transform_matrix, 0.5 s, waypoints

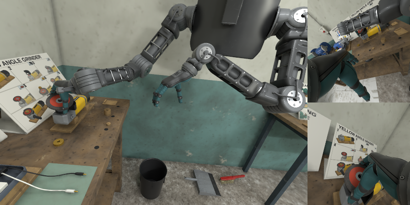R 557 -558 131, 8 -44 -90, -24 -88 41, 96, tips 14 -13 122, 21 103 125, 4 93 125, -12 94 121. L 364 -141 182, 0 0 -100, -68 74 0, 96, tips 15 12 123, 21 -106 124, 4 -106 125, -13 -107 122. Base. Camera 890 15 427, -83 -35 -43, -43 90 10
right matrix: 0.968 -0.238 0.080 0.557 -0.180 -0.882 -0.436 -0.558 0.174 0.408 -0.896 0.131; gripper: 0.096; thumb: 0.014 -0.013 0.122; index: 0.021 0.103 0.125; middle: 0.004 0.093 0.125; ring: -0.012 0.094 0.121
left matrix: -0.737 -0.675 0.001 0.364 -0.675 0.737 0.001 -0.141 -0.001 0.000 -1.000 0.182; gripper: 0.096; thumb: 0.015 0.012 0.123; index: 0.021 -0.106 0.124; middle: 0.004 -0.106 0.125; ring: -0.013 -0.107 0.122
base: 0.000 0.000 0.000

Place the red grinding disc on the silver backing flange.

right matrix: 0.964 -0.236 0.119 0.557 -0.157 -0.873 -0.461 -0.558 0.213 0.426 -0.879 0.129; gripper: 0.083; thumb: 0.015 0.001 0.126; index: 0.019 0.101 0.126; middle: 0.004 0.087 0.125
left matrix: -0.737 -0.675 0.001 0.364 -0.675 0.737 0.001 -0.141 -0.002 0.000 -1.000 0.183
